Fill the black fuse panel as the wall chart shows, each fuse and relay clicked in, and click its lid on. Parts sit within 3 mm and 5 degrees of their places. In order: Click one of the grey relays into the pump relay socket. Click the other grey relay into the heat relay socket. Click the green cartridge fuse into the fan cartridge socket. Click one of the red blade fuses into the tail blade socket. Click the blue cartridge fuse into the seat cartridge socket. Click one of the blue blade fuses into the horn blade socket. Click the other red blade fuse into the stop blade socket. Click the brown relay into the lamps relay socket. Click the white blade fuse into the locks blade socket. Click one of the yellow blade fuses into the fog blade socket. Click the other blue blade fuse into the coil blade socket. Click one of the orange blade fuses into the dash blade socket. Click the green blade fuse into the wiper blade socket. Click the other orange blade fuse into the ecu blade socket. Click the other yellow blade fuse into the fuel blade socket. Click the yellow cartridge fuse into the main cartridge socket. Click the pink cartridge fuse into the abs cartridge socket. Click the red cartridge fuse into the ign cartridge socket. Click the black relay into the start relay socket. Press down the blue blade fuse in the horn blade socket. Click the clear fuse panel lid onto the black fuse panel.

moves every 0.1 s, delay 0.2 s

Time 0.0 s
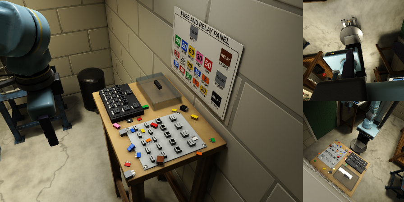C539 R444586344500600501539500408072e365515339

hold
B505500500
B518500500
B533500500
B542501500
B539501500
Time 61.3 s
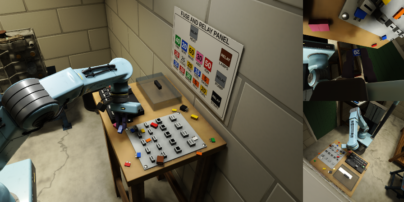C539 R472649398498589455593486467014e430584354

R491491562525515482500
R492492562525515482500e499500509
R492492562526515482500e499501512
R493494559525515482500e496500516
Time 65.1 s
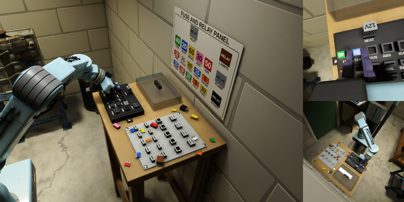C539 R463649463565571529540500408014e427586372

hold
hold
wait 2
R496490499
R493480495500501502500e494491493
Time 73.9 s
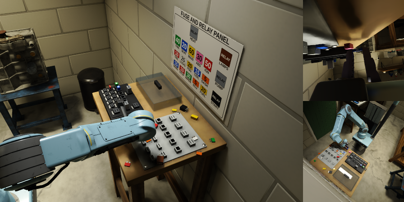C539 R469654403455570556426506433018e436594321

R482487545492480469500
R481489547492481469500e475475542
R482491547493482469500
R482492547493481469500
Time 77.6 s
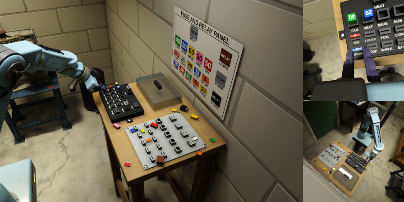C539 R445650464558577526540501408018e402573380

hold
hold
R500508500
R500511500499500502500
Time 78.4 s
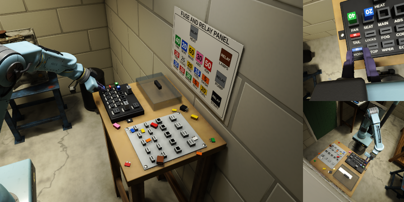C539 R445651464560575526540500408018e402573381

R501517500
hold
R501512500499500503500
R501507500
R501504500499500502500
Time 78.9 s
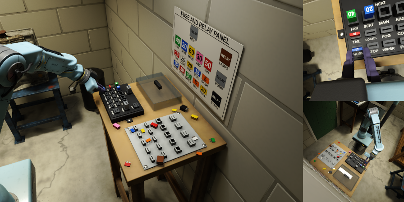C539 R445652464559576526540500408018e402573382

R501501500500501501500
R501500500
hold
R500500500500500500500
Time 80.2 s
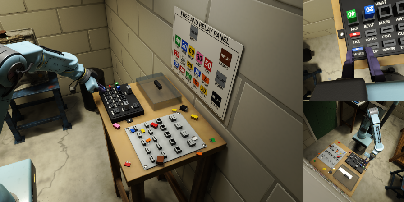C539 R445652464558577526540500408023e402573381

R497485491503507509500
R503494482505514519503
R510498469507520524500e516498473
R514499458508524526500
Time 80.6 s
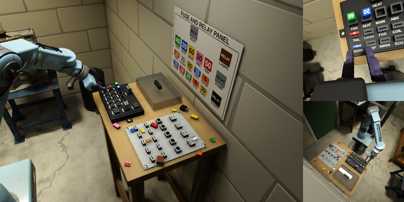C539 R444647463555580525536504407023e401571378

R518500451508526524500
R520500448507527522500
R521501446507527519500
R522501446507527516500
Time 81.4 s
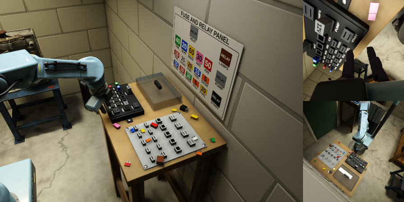C539 R458647423516596521455526415026e406568351

R524502448512526510500
R525503448513527510500
R523503450515527511500e504506464
R523504452518526511500
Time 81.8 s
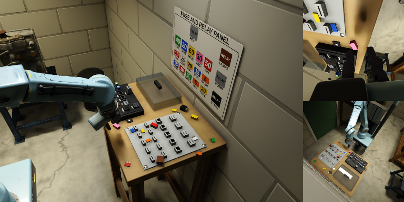C539 R469648400511595530421526445026e405567338

R523504453521526511500
R521505458523525512500
R519506465525523512500
R516507472525520511500e509525450
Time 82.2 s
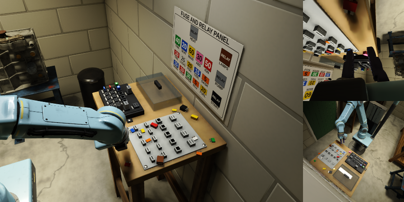C539 R479649378512586550403520488026e406571321

R509508484518513508500e507522461
R504509493511507505500
R501506500505503502500
hold
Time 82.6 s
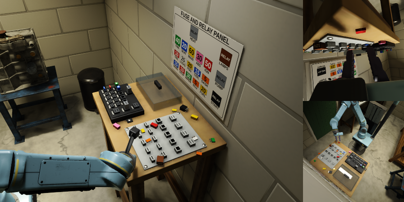C539 R485652366517567572402503520026e410580302

hold
R500500500500500500500
R499501500
R495507501
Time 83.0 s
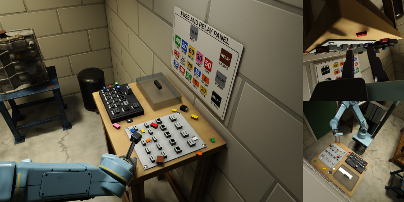C539 R486653366518564575403500523026e411582300

R492513502500499500500
R495514501
R498513501
R500509500
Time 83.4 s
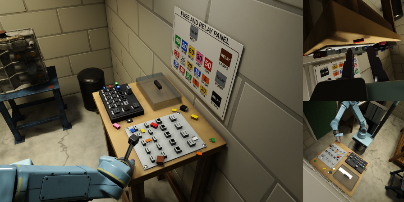C539 R484657366517564575403500522026e411583298

R500506500
R498503500
R497501501
hold
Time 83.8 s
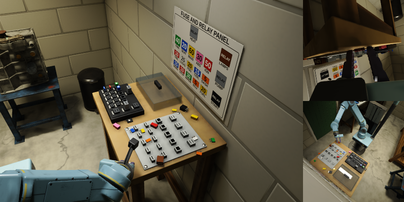C539 R484660366517564575403500522026e413585297

hold
hold
R499501501500499500490
R499501501500499500490
R500501500500500500475
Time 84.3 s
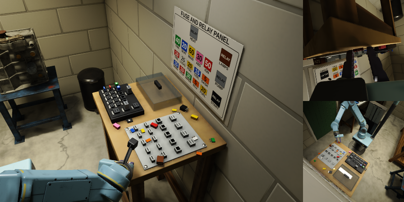C539 R483660366518564575403500523026e412585297

R500501500
hold
hold
hold
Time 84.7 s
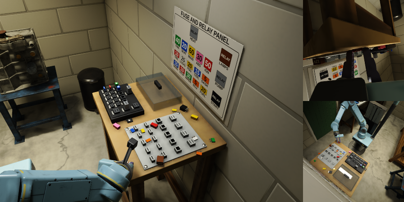C539 R483660367517564575403500522018e412585297

hold
R500494500
R500487501498499499500
R496482509494492493500
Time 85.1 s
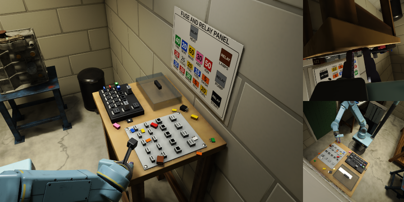C539 R483660367517564575403500522018e412585297

R492481519489484487500
R487482532485479482500
R483485542483476479500e490479536
R480488548482475478500e490480539
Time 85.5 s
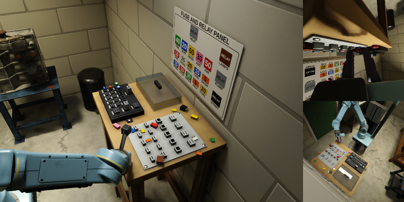C539 R481653371515569571401511510018e409579303

R480490549483476479500
R480491551483476480500
R480493551483476480500
R481494549484477480500
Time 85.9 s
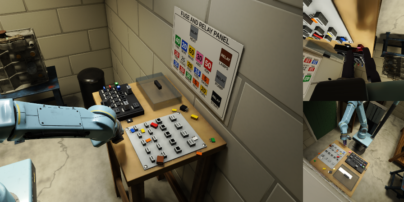C539 R472648393516582555416541463018e405570320

R482494546485479481500e490492537
R483495545486480482500e492495534
R484496543486481483500e493496534
R485496542486481484500
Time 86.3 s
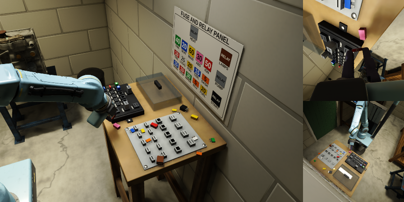C539 R464645414525588541448548429018e401565339

R485497541486481483500
R484497542486481483500
R483497543486480482500
R484498545485478481500
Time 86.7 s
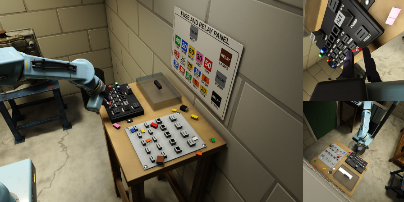C539 R457644432536588531483539410018e398564353

R484500545484477480500
R486501541484477480500
R489503531486481483500e501508524
R494507516491487489500
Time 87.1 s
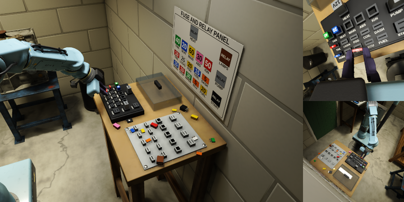C539 R452643449549583526518520404018e397566368

R498508506496493494500
R500504501
hold
hold
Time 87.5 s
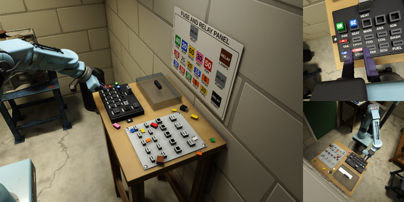C539 R448646458558577526540500408018e398569375

R500500500
R500502500
R500506500
R500509500
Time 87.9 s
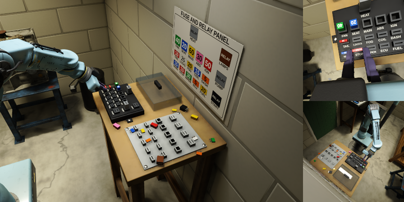C539 R449646458559577526540500408018e398569375

R500509500
R500507499
R500506500
R500506500
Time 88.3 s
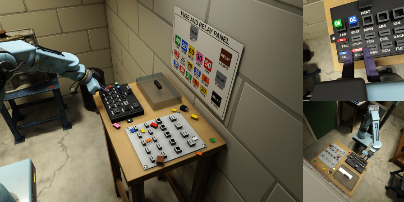C539 R449649458559577526540501408018e398570376

R500506500
R500506500
hold
hold
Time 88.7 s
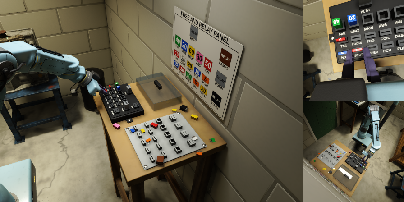C539 R449650457559576526540501408018e399570377

R500508500499500502500
R500511500
R500514500
R500516500499501503500
R500518500498501504500
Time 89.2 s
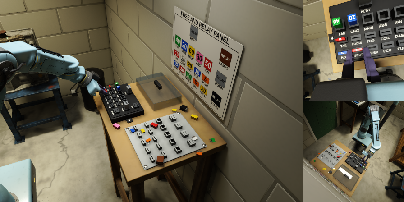C539 R449651458560576526540500408018e399570378

R500520500498500505500
R501519500
R500516500
R500512500499500503500
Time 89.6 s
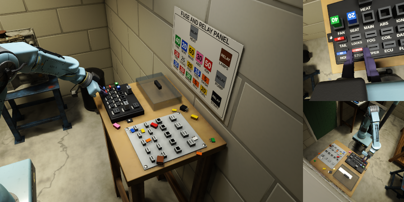C539 R449652458560576526540500408018e399571378

R500507500
R500503500500500502500
R500500500
hold
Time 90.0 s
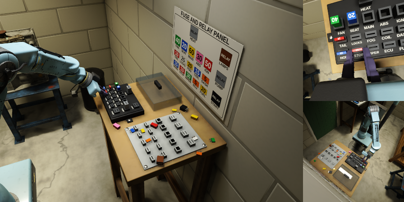C539 R449652458559577526540500408018e399571378

hold
R500500500500500500510
R500500500500500500505
hold
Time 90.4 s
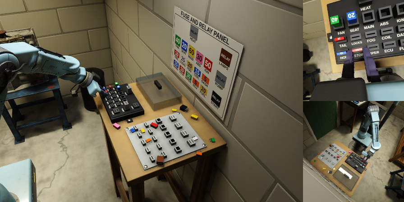C539 R449652458558577526540500408018e399570378

hold
hold
hold
R497491499
R496483496500501501500
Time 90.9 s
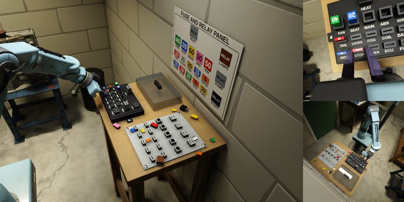C539 R448652458558577526540500408023e399570378

R503481485500504505500
R515486473499507509518
R527490461498508511500
R533493455498508512500e513498473
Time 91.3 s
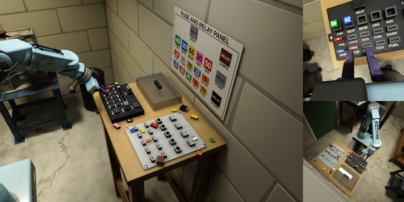C539 R448646455557579524538501407023e397568374

R537496452498509512500e516500473
R538499451498508511500e516502475
R538500451499508511500e516504477
R537500452499508510500e518506479
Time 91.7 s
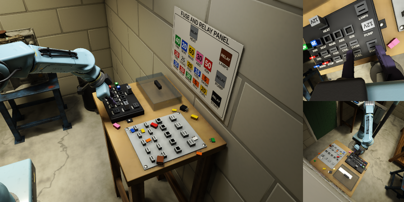C539 R463643434543589514523504403041e402567363

R537501452498508510500
R537502452498508511500
R538504452498508511500
R538504452498508510500
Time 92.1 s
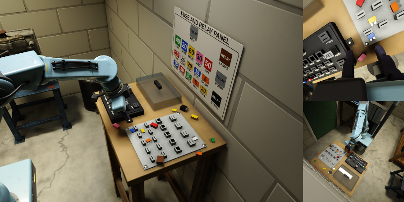C539 R479643413530595508511505401041e409569354

R537505453498508510500
R536506454498508511500e531522485
R534509457498508511500
R530512461499508510500
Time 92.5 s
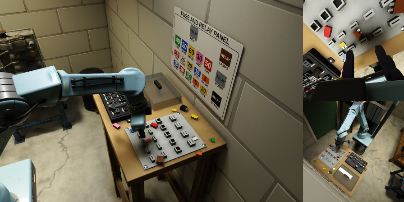C539 R496645392515599503499504400041e420576347

R520514475499506508500
R511514486499504506500
R503509496
hold
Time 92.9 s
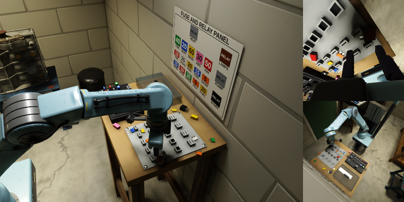C539 R506649378502600501489502401041e432586343

hold
hold
R500506496500501500500
R499512492
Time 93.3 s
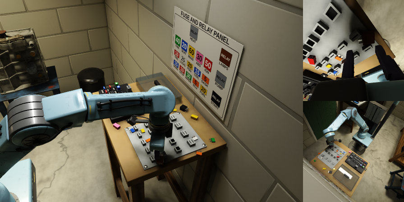C539 R507651377500600501487501401041e434588343

R499514493
R500512498
R500512500
R500511500
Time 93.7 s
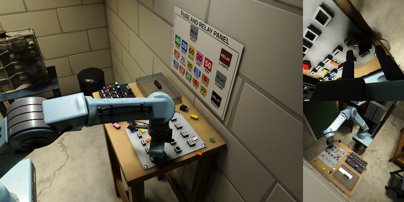C539 R506656375500600501486501401041e434588341

R500508500
R500506500
R500503499
R500501498
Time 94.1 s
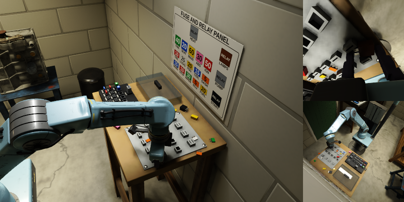C539 R507660375500600501486501401041e435589341

R500501498500500500460
hold
hold
hold
hold
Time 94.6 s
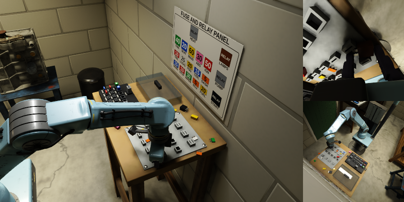C539 R507660374500600501487501401035e435589341

hold
hold
hold
R500494500
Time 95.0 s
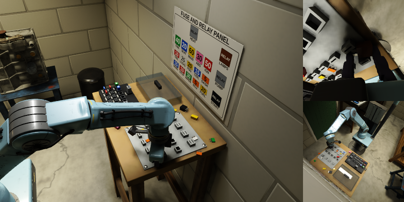C539 R507660374500600501486501401033e435589341

R499486500500498500500
R491481499500489500500
R482482497500479500500e485486490
R471486495500470500500e478481484
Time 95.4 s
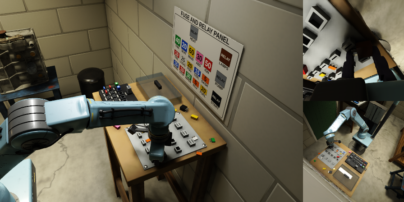C539 R506657374500600501488501401033e434588341

R463492494500465500500e473478483
R458498494500463500500e471478483
R459504493500464500500e472481484
R463510494500466500500e477486486
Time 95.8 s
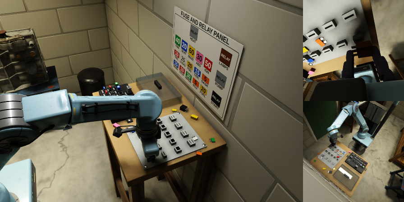C539 R495652373500600501529500404033e425580335

R469514495500469500500e484491488
R480517497500478500500
R491516499500488500500
R498514500500495501500
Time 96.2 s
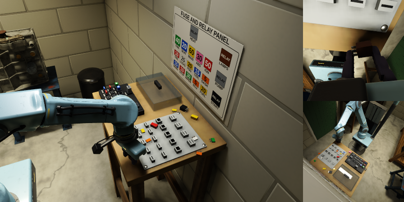C539 R479656370500600500572500431033e415574329

R500509500
R500505500
R500503500500500499510
R500502500500500500507
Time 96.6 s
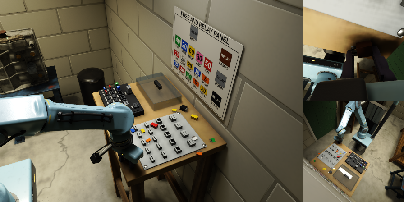C539 R476661370500600500580500440033e416575328

hold
hold
hold
hold
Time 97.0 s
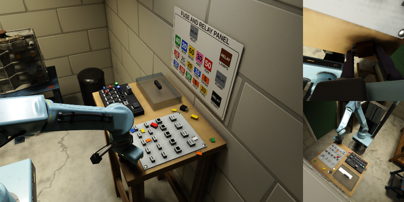C539 R476662370500600500580500440040e416575328

R499492500
R498483501500502501500
R499479502499510505500
R501483502498520511493
R504487501498528516500
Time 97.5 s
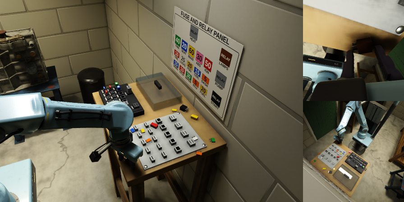C539 R476658370500600500579501439040e415574329

R505489502498532519500
R507491502497533520500e527520504
R508493503497534520500
R508495503497534520500
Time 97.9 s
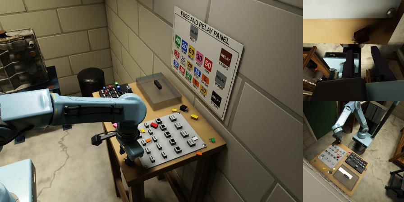C539 R477652371482598501555511417033e420577332

R508496503497534520500
R509497503498534520500
R509499503498533520500
R508501504498531519500
